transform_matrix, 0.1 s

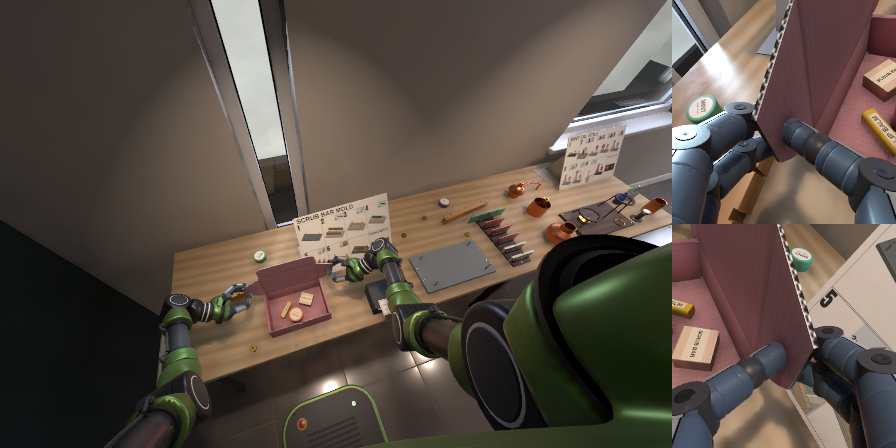R 568 -144 158, 52 71 -47, 85 -42 31, 0, tips 0 -6 144, 12 8 146, -12 7 146. L 569 167 159, 53 -71 -47, -85 -42 -31, 0, tips 0 6 143, 12 -8 146, -12 -6 147. Base. Camera 109 -23 1055, 58 -19 -79, -31 -95 0
right matrix: -0.020 0.852 0.524 0.568 0.565 -0.423 0.709 -0.144 0.825 0.310 -0.472 0.158; gripper: 0.000; thumb: 0.000 -0.006 0.144; index: 0.012 0.008 0.146; middle: -0.012 0.007 0.146
left matrix: -0.017 -0.851 0.526 0.569 -0.567 -0.425 -0.706 0.167 0.824 -0.310 -0.475 0.159; gripper: 0.000; thumb: 0.000 0.006 0.143; index: 0.012 -0.008 0.146; middle: -0.012 -0.006 0.147
base: 0.000 0.000 0.000

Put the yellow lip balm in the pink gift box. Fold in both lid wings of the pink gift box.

right matrix: 0.114 0.758 0.643 0.549 0.533 -0.593 0.604 -0.133 0.839 0.274 -0.471 0.160; thumb: 0.000 0.022 0.126; index: 0.012 -0.017 0.132; middle: -0.012 -0.017 0.132
left matrix: 0.110 -0.754 0.648 0.550 -0.532 -0.595 -0.602 0.156 0.840 -0.279 -0.466 0.159; gripper: 0.001; thumb: 0.000 -0.021 0.126; index: 0.012 0.016 0.133; middle: -0.012 0.021 0.131
